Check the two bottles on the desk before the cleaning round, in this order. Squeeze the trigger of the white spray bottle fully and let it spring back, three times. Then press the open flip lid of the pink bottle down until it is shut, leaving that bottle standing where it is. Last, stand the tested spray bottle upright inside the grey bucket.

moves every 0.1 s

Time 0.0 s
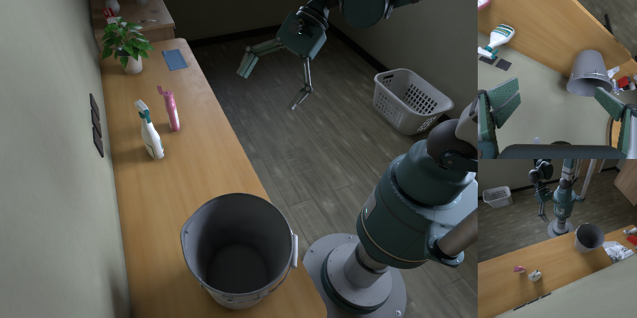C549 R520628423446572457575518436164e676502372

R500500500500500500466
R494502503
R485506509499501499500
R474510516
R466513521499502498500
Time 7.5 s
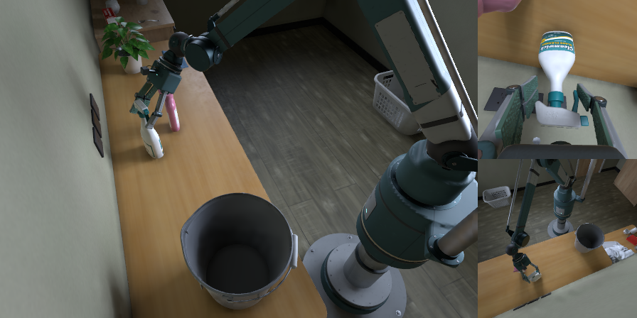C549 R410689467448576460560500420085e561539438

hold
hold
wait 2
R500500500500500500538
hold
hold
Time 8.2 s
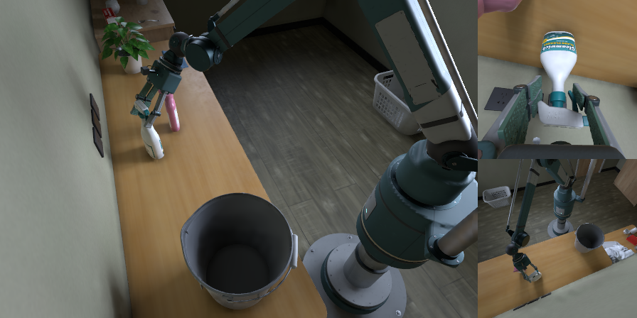C549 R410689467448575461560500420075e561539438

hold
hold
hold
R501498500
R505490504501499500500
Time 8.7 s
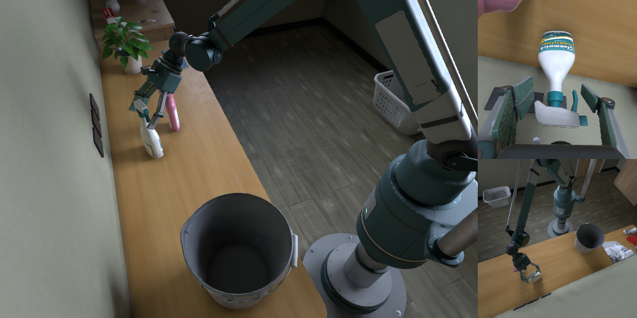C549 R411689467448575461560500420112e561539438

R510481509502497500500
R514471516506492501500
R512465522510487502500
R507466528516481502500
R500472531520476503460
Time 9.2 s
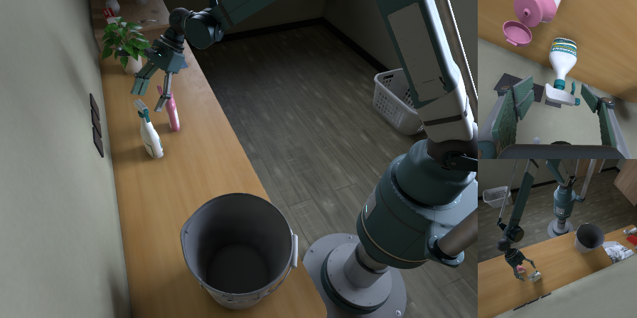C549 R416673477454581464575514435112e570532437

R498479530522474503460
R497484530523474504460
R495489530523474504460
R496493531523475503460
R496497528522477503460
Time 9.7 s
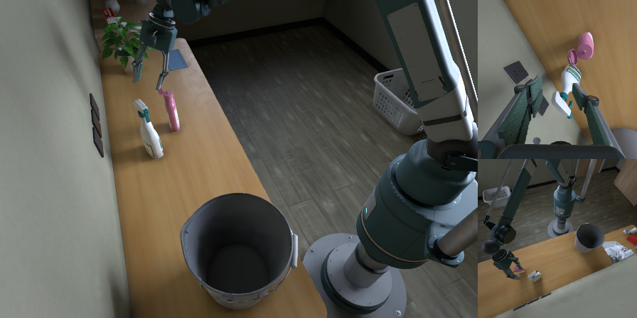C549 R415665494464591478593535490069e569533438

R496498525520479503460
R497499519515484503460
R498500512510490502469
R499501506506496501500
hold
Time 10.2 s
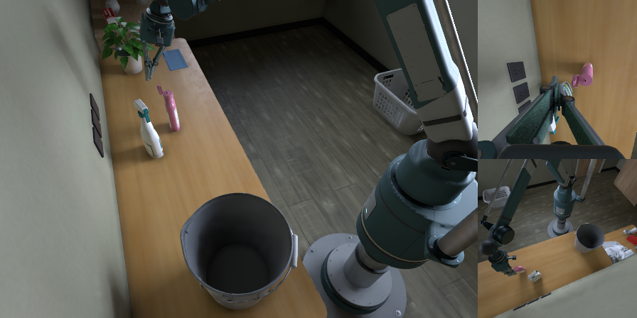C549 R414664503465593490590537523000e569533437

hold
R500501500
R498509501
R497518503500499500500
R497524503
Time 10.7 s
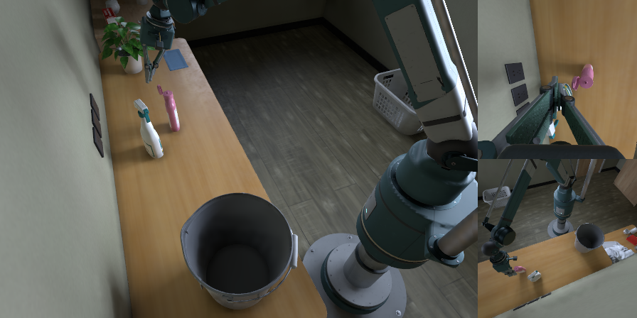C549 R413668503465593491590537523000e567535438

R498525502
R498523500
R500520500
R502513501
R505507502
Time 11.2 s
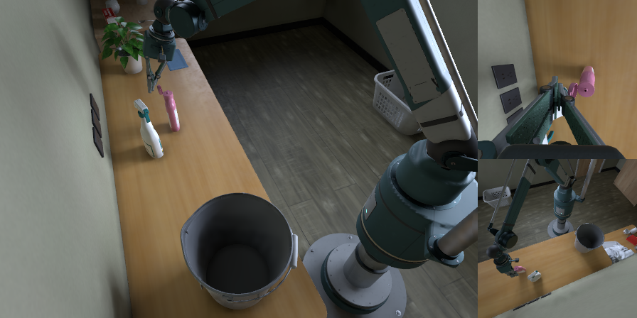C549 R412680504464593490590537523000e563539441

R508500502
R508496502
R508494502
R509495502
R510496502
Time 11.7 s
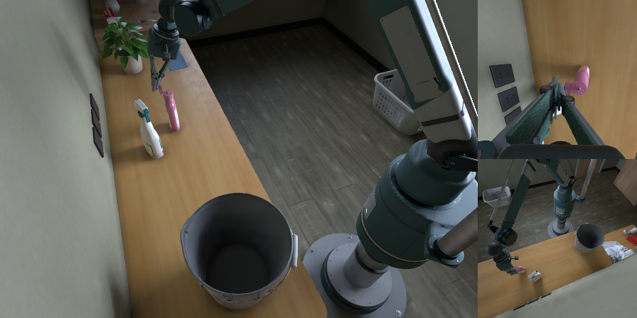C549 R417678505464593491590537524000e566536440

R510497503
R510499503
R511501503
R511503503
R511504503
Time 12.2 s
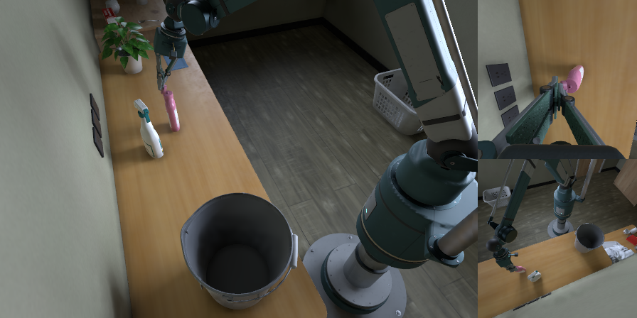C549 R423678507464593491590537523000e570534440

R509506502
R507508502
R505509502
R504508501
R502508500
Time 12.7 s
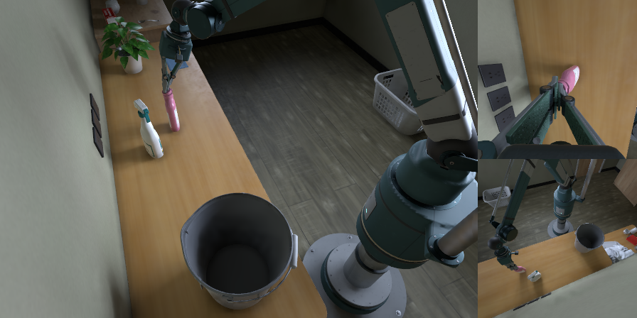C549 R427682508464593490590537524000e570534441

R501508500
R500505500
hold
hold
R499492500
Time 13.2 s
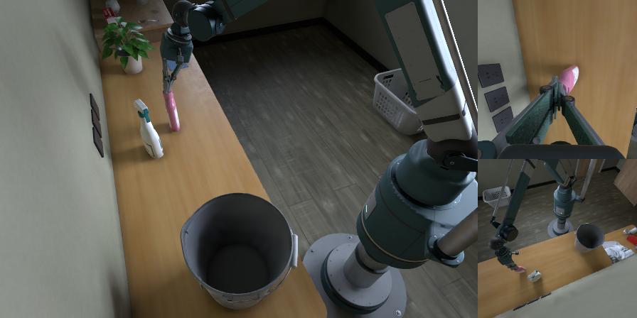C549 R427683508464593490590537524000e570534442

R499480498501500500540
R498467490503498499540
R496462480506497499540
R493466468511495498540
R492474459514493497540
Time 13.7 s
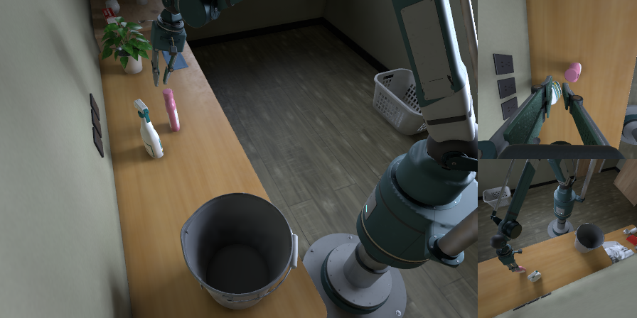C549 R425666497468595499589531533035e575527432

R490483453516492496540
R490488452517492496535
R489490451517492497500
R489491452516491497500
R490491454514492496500
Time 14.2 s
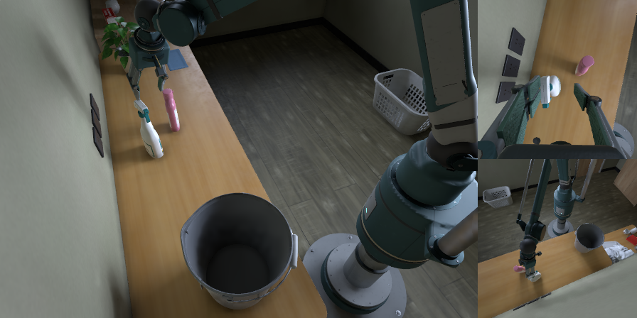C549 R419659471473593524584511554080e577521414

R491492459513493496500
R493494469510494497500
R496496479507496499500
R498499490
hold
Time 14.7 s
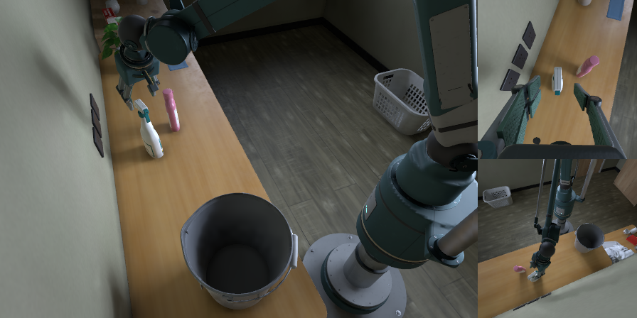C549 R417657458474590535580500561080e577520405

hold
hold
R500500501
hold
hold
R500500501
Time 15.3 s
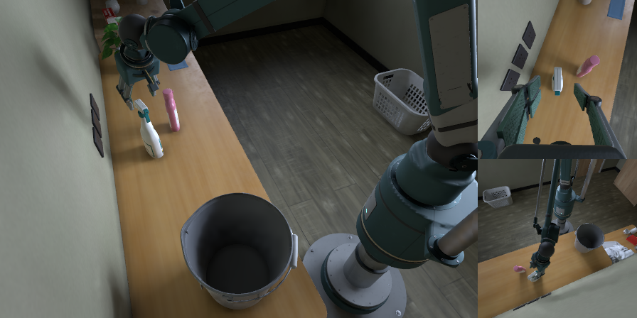C549 R416657458474590534580500561080e577520405

hold
hold
hold
R496507505500500500490
R493515510500500500472
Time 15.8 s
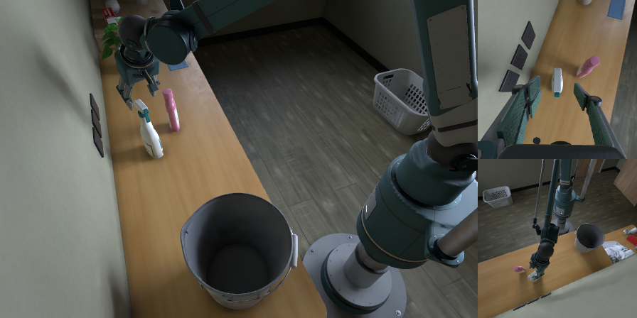C549 R415659460473590534580500561080e576520406

R491522512
R492524511
R492525511
R493524510
R494519507
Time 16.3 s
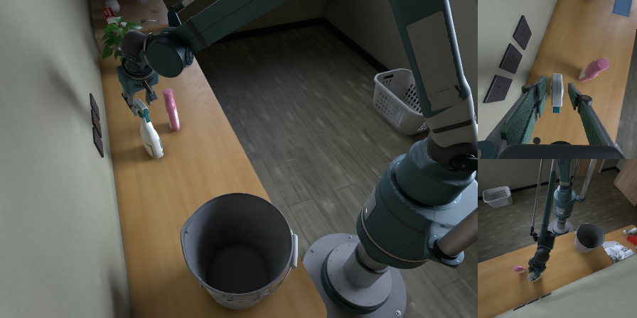C549 R411672466473590534580500561052e567527409

R495514506
R498508503
hold
hold
R500500500500499500460
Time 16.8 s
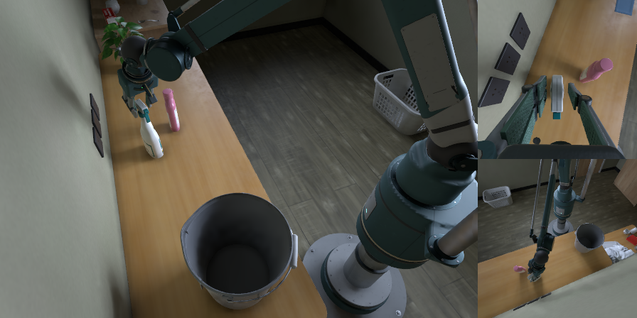C549 R410675467473590534579500561052e564529411

R500500500500499500460
R500500501500500500460
R500500500
hold
R500500500500500500462
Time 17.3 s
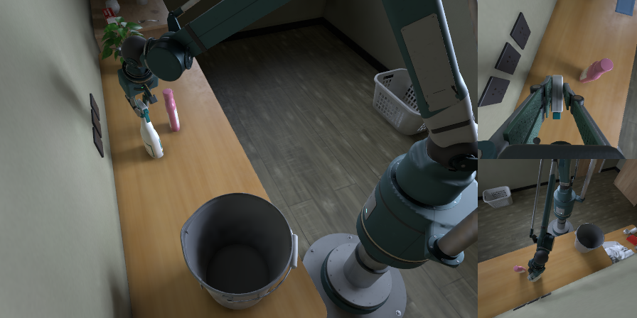C549 R410675467473590534579500561023e564529411

R500500500
hold
hold
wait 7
R501489499
R502476497
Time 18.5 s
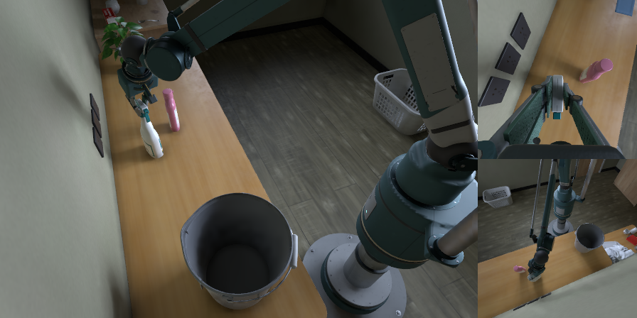C549 R410674467473590534579500561023e565528410

R507463491500498500500
R510455484501495501500
R517455476501493501500
R521461470501491500500
R522465467501490500500
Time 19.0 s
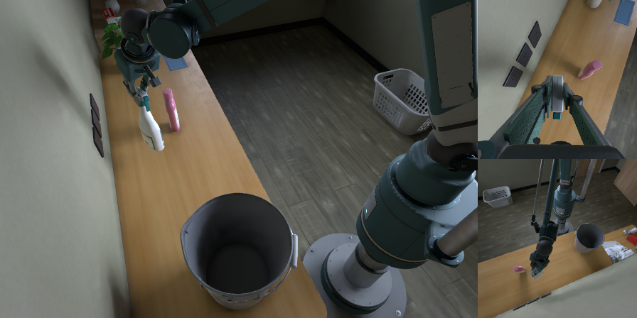C549 R417653457470590531572500569023e581517405

R523465466500490500500
R524466467499490500500
R524466466500490500500
R524466466501490500500
R523466466500490500500
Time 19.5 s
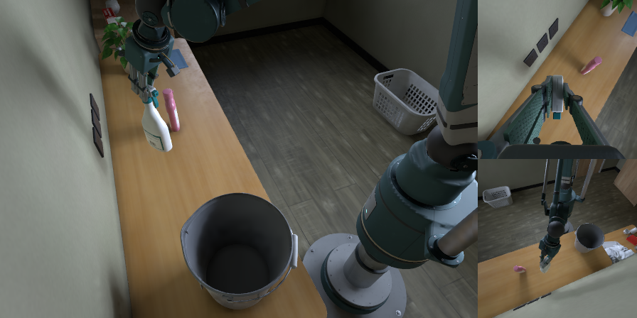C549 R430635438465590526558500582023e603507397

R523466466499490500500
R523466466500490500500
R524466466501490500500
R523465466500490500500
R524466466499490500500
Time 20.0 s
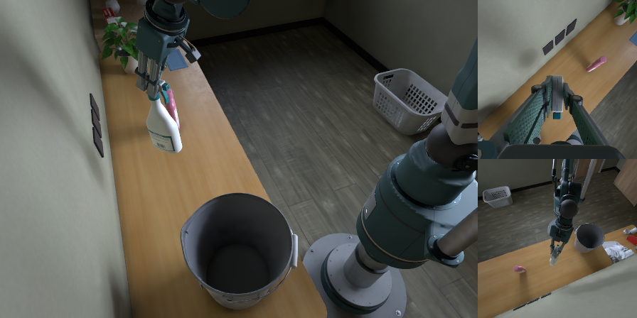C549 R443616419461590518541499591023e625501393

R523467466499489500500
R524469465500490501500
R526472463500490501500
R527476460500489500500
R527479460500490500500
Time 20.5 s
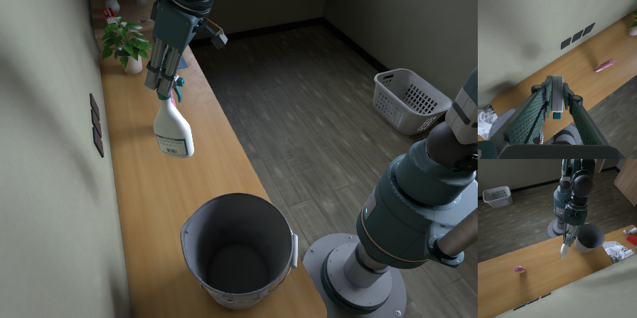C549 R457601399458590510523499597023e646499391

R528485458499490500500
R530489457498490500500
R530494457499490500500
R530498457499491499500
R530501456499491499500
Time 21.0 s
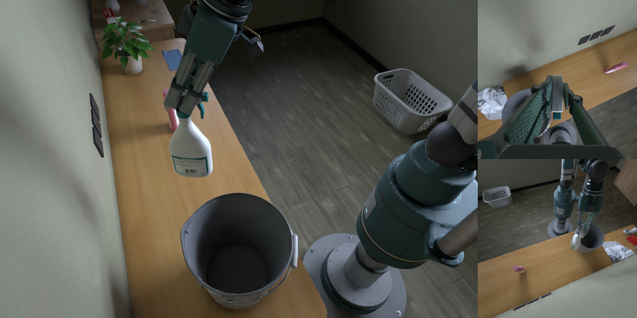C549 R473597376456590504505499600023e664500392

R529503456498491499500
R530504456499492500500
R530504457499492499500
R530504456498491499500
R529504457498491499500
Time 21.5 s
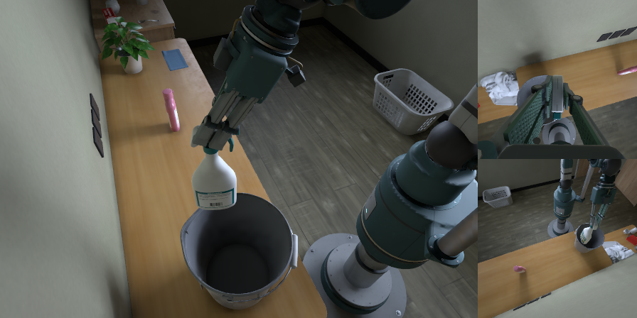C549 R489600352456590497490499600023e675501397

R528504460499492499500
R525503463499492499500
R519502471497494498500
R513500482498496499500
R506499491
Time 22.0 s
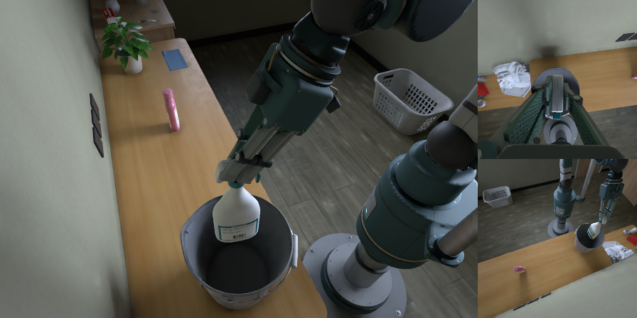C549 R501602335458590491479500598023e679502402

hold
hold
hold
hold
hold
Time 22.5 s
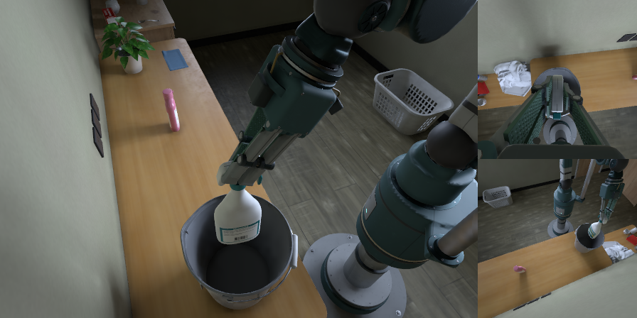C549 R501602334458590491478499598023e679502402

R501508499
R500520500
R500531501
R501537501
R501542500
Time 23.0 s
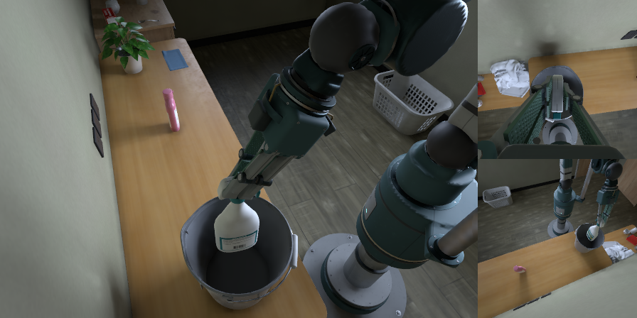C549 R501616334457590491478500598023e675501401

R501545500
R501545500
R501545500
R502545501
R501545501
